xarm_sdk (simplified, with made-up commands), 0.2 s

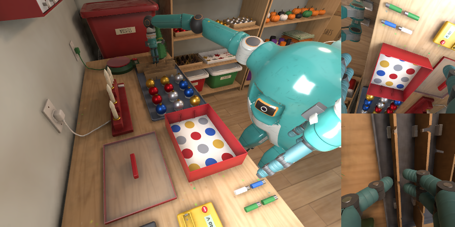R 459 -662 50, -1 17 -99, -1 99 17, 13, tips 0 -16 145, 12 14 146, -12 14 146. L 370 251 221, 9 -24 -97, 95 33 1, 126, tips 0 75 145, 12 -74 147, -12 -74 147. Base. Camera 655 364 534, -20 -70 -69, -95 30 -4
right.set_servo_cartesian([459.3, -661.7, 49.7, 170.4, -0.4, -179.6])
right.set_gripper_position(91)
right.move_thumb(0.0, -16.2, 145.3)
right.move_index(11.5, 14.4, 146.2)
right.move_middle(-11.5, 14.4, 146.2)
left.set_servo_cartesian([369.8, 251.3, 221.0, 179.6, 15.1, 109.0])
left.set_gripper_position(850)
left.move_thumb(0.0, 75.1, 145.4)
left.move_index(11.5, -74.1, 146.5)
left.move_middle(-11.5, -74.1, 146.5)
base.move(0.0, 0.0, 0.0)

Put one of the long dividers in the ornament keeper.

right.set_servo_cartesian([459.3, -661.6, 49.9, 170.4, -0.4, -179.6])
right.set_gripper_position(34)
right.move_thumb(0.0, -12.2, 145.2)
right.move_index(11.5, 10.4, 146.2)
right.move_middle(-11.5, 10.4, 146.2)
base.move(0.0, 0.1, 0.0)
